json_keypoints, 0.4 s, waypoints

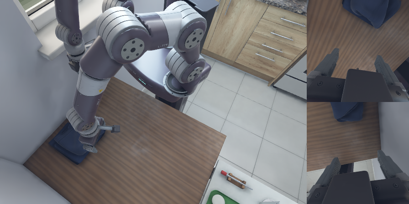R 296 -131 331, 0 -1 -100, 26 -96 1, 94. L 416 110 265, -1 -8 -100, -80 -59 6, 91. Base. Camera 416 420 957, -35 -37 -86, -76 65 3
{"right": {"points": [296.3, -130.2, 451.0, 280.7, -76.0, 330.7, 310.8, -186.0, 331.3]}, "left": {"points": [417.8, 119.3, 384.2, 371.5, 77.0, 267.8, 460.6, 142.9, 261.4]}, "base": [0.0, 0.0, 0.000]}

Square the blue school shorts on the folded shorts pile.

{"right": {"points": [296.5, -130.2, 451.0, 280.8, -76.0, 330.7, 310.9, -185.9, 331.2]}, "left": {"points": [419.4, 111.6, 397.4, 368.6, 86.7, 277.9, 470.0, 131.7, 276.9]}, "base": [-0.1, -0.1, 0.000]}
